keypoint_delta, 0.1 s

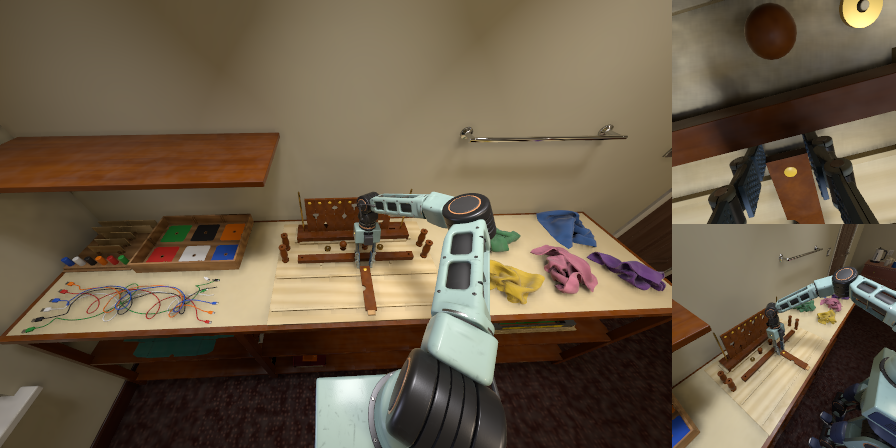R 119 777 553, 1 98 -22, 100 0 4, 40. Base. Camera 814, 0 70 71, 100 0 0

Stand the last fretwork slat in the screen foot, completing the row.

R500487500509500500491500500 B500500500
